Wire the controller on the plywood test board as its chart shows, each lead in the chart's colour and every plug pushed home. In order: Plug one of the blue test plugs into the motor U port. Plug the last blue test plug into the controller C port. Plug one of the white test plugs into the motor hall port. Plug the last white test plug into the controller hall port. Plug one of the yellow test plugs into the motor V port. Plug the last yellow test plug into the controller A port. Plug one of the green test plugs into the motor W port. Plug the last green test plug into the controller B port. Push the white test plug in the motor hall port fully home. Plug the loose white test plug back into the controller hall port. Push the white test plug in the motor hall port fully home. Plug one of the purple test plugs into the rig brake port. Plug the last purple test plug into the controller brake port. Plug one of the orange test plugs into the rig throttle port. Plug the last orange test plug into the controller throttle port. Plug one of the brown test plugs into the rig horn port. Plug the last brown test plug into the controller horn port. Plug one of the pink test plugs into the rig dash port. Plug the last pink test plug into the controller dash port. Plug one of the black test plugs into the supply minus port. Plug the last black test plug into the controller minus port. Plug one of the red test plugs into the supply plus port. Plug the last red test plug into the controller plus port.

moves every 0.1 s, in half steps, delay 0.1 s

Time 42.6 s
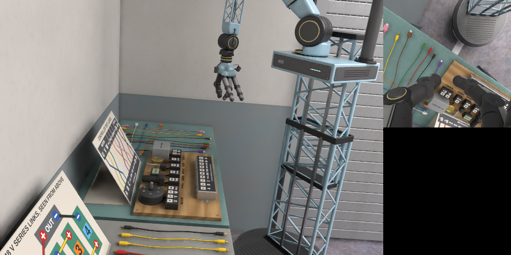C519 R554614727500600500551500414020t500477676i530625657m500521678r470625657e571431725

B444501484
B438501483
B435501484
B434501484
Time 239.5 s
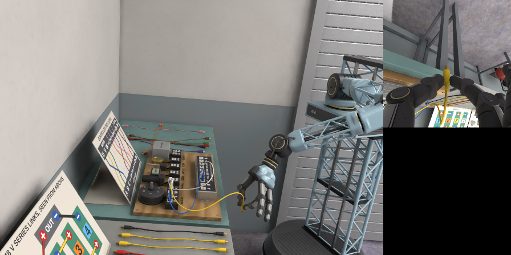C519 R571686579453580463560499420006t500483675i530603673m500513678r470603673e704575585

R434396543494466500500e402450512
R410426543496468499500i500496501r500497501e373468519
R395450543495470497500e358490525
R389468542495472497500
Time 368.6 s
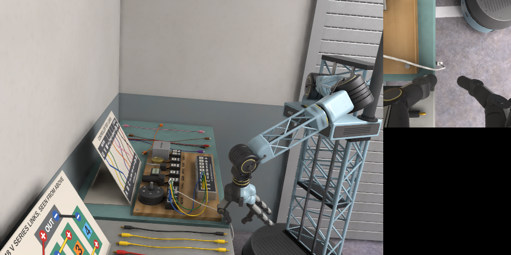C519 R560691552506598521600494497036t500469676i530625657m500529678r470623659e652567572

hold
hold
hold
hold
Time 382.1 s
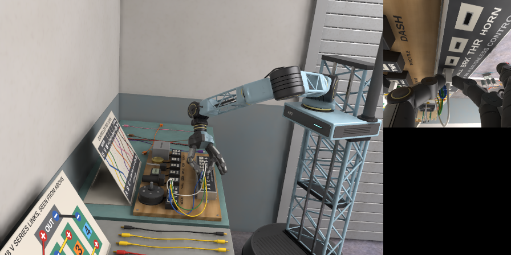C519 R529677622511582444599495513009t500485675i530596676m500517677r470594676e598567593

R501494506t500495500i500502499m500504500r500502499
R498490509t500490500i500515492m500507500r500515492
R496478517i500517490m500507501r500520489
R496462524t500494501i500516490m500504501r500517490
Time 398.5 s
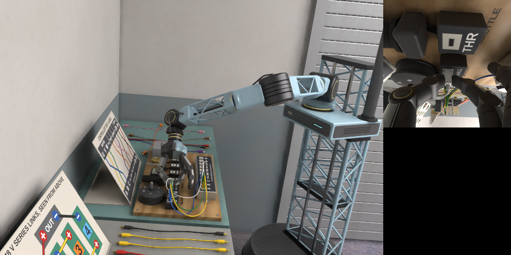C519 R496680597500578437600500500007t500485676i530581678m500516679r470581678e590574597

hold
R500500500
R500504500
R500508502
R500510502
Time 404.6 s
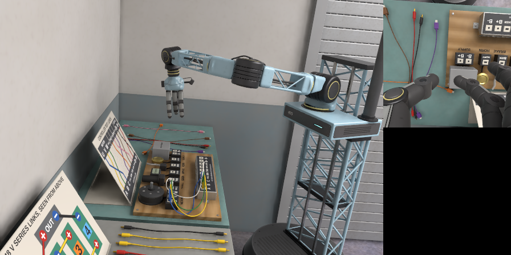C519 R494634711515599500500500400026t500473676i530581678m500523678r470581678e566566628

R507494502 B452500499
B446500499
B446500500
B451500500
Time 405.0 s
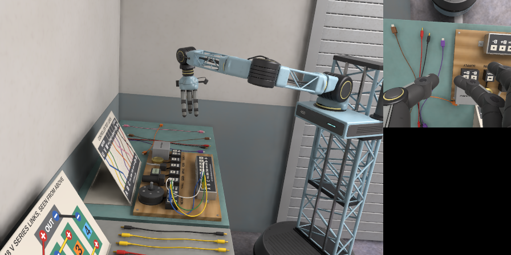C519 R511634719514599500500500400026t500473676i530581678m500523678r470581678e584566636

B461500500
B475500500
hold
hold
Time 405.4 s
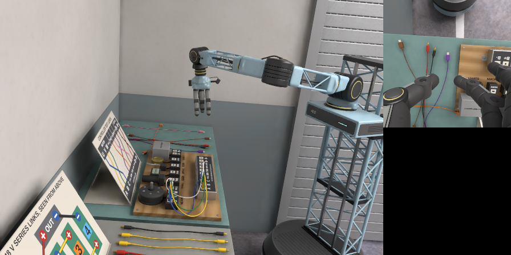C519 R528633726514599500500500400026t500473676i530581678m500523678r470581678e599566642

hold
hold
hold
hold
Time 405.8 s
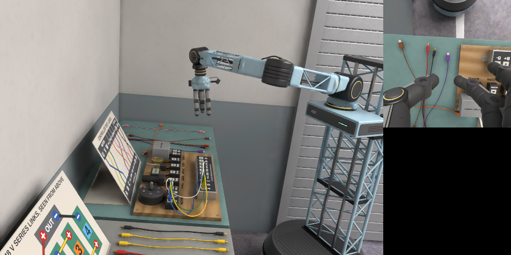C519 R527634726514599500500500400026t500473676i530581678m500523678r470581678e599566643

hold
hold
hold
R499506502
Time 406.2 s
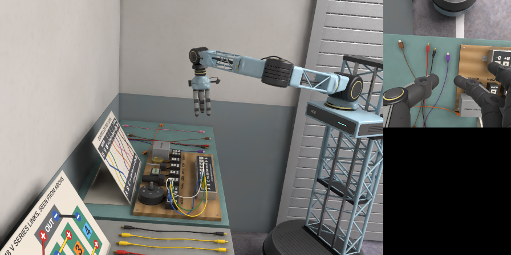C519 R527634725514599500500500400026t500473676i530581678m500523678r470581678e599566643

R500518506e497498505
R499532511501500498500e496492509
R495546514e492490516
R493560514501500498500e490494519
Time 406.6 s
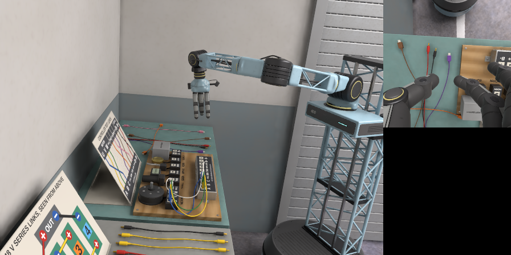C519 R527639727515599501500501400026t500473676i530581678m500523678r470581678e599565644

R493570514e489494521
R495576512e487492524
R493580506500500500500e488488526
R492580500500498500500e488490526
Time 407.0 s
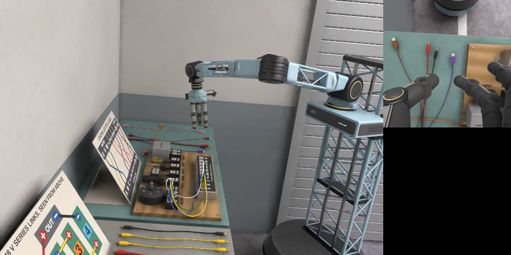C519 R525655730517599501500501400026t500473676i530581678m500523678r470581678e596564649

R490578494e490488525
R491572490500496502500e491488523
R490564484499496504500e493486520
R492556484e494488518
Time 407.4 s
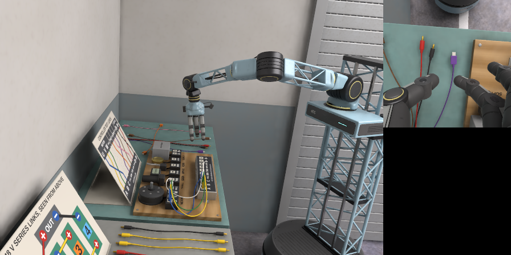C519 R523671728517599501502501400026t500473676i530581678m500523678r470581678e593562655

R491544482499498504500e496488516
R492532485e499490511
R496520491499498502500e500494506
R499510494e499496504
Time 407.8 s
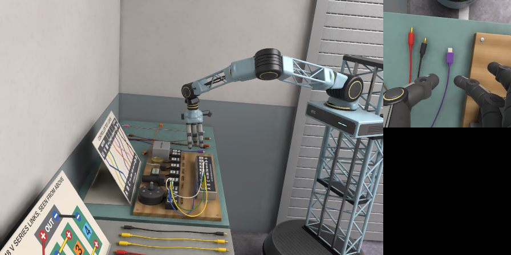C519 R521680725515599501504500400026t500473676i530581678m500523678r470581678e592560658

hold
R500500500500500502500
hold
hold
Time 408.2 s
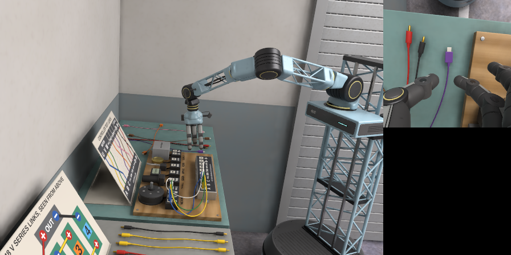C519 R521681724514599501504500400026t500473676i530581678m500523678r470581678e592559659

hold
hold
R502500500
hold
R502500500
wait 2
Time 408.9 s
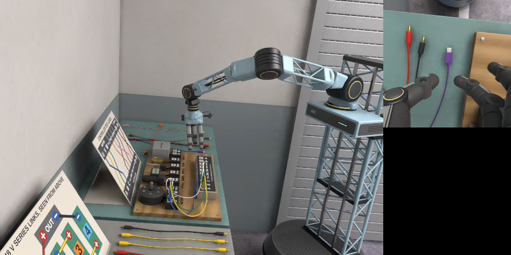C519 R521681724514599501504500400026t500473676i530581678m500523678r470581678e592559659

R497522497t500501500i500524492m500498499r500524492
R497544495500498500500t500504500i500544479m500494499r500544479
R497552495m500495500
R497542497t500504500m500496500
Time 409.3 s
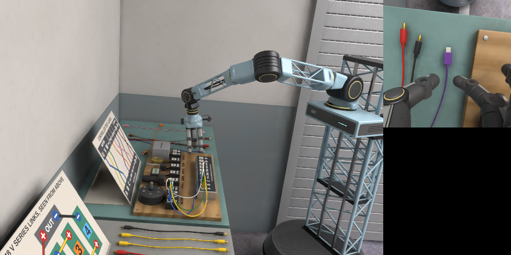C519 R521687724514599501505500400021t500475676i530611667m500519678r470611667e591562659

R500528500500500500500t500504500m500496500
R500514500t500504500m500495500
R500504500t500504500
Rt500504500
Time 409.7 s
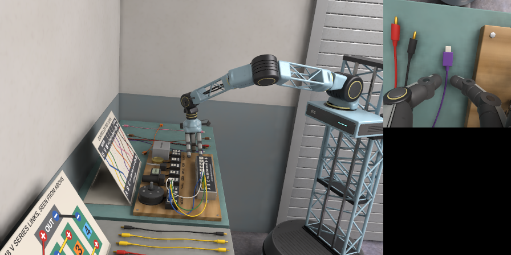C519 R521692723514599501505500400013t500479675i530624657m500515678r470624657e590567659

Rt500504500
Rt500504500
R506502500t500501500m500498499
R532502502t500504499i500497502m500492497r500497502
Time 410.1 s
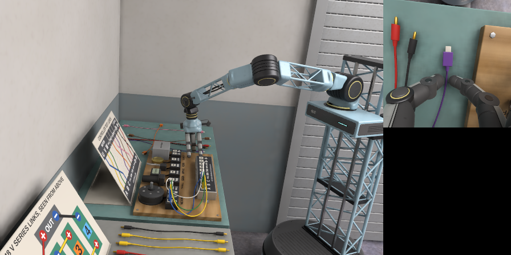C519 R521692723514599501505500400007t500482676i530624657m500513678r470624657e590567659

R563502503t500507497i500493506m500486494r500493506
R596500503500504500500t500507497i500493506m500486494r500493506
R616500502500506500500t500504499i500492506m500493498r500492506
R624500502502506500500t500500501i500492506m500500501r500492506
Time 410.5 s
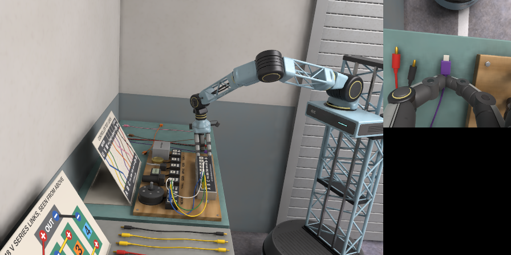C519 R533692724514599500504500400000t500487674i530619662m500503674r470621660e593561655

R624504502501504498500i500492506r500492506
R624510502501502498500i500492505r500492506
R620514503i500494504m500504501
R599508500t500499501i500514489m500508502r500510492
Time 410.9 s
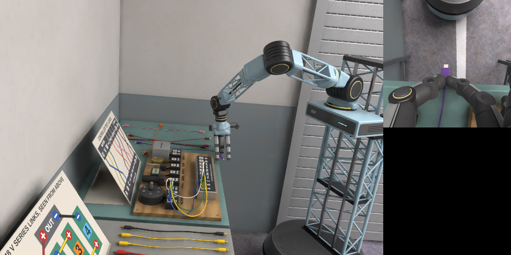C519 R563694724513599499500499400000t500486675i530608669m500505676r470613666e599551649

R572502501i500516489m500507502
R537500501i500515488
Ri500506495
Ri500502498
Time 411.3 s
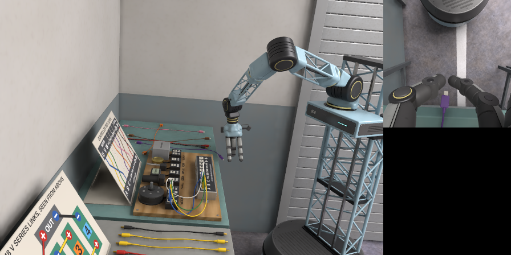C519 R576694724513599500501500400003t500485676i530622659m500512678r470623658e602546647

Ri500504496r500501499
Ri500502498
Ri500503497
R490498502498500499500t500496500m500504500
R472496503496500499500t500493500m500507500
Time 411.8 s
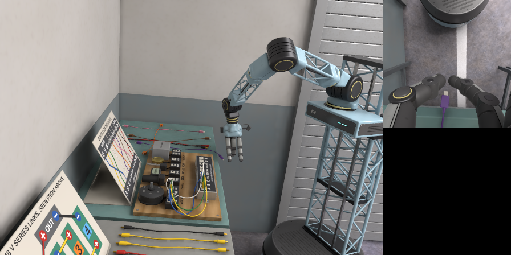C519 R576694724514599500501500400004t500485676i530622659m500512678r470625657e602547647

R451494504491502498500t500490500m500510500
R439492505489502499500t500490500m500510500
R437498505489500499500
R443512504489500499500
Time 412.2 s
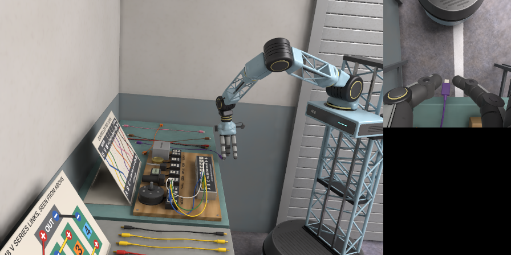C519 R566693725515599495500495400021t500477676i530622659m500521678r470625657e599548652

R461526499492502500500
R485534498
R501526498
R504514499
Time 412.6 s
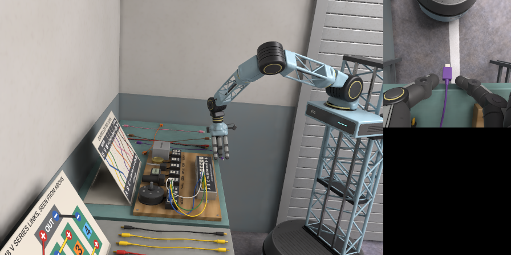C519 R558698725516598490499490401028t500473676i530622659m500525678r470625657e594553658

hold
hold
R501498498
hold
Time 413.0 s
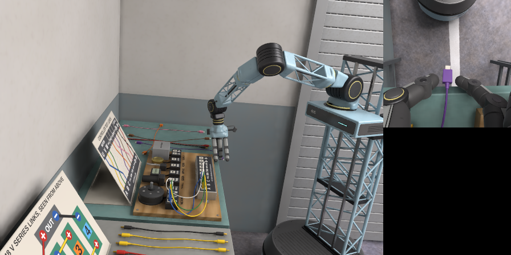C519 R558699725515598489499489401029t500473676i530622659m500525678r470625657e594554658

hold
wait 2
R500498500t500504500i500502498m500497500
R500496500t500505500m500496500
Rt500505500m500496500
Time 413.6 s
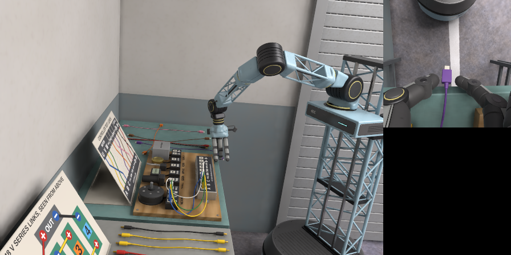C519 R558699724515598489499489401026t500474676i530622660m500524678r470625657e594554658

Rt500505500i500503497m500496500
Rt500505500m500496500
Rt500505500m500496500
Rt500505500m500495500
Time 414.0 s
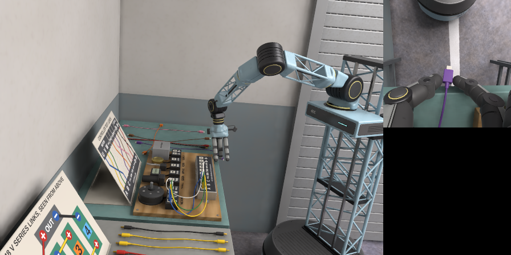C519 R558699724515598489499489401016t500480676i530621660m500520678r470625657e594554658

R500496500t500504498i500503497m500493497r500499501
R505478497502498493500t500512494i500500499m500480491r500494505
R513454495505498486500t500520490i500497503m500468483r500493506
R513426495506496484500t500522489i500494505m500466482r500493506
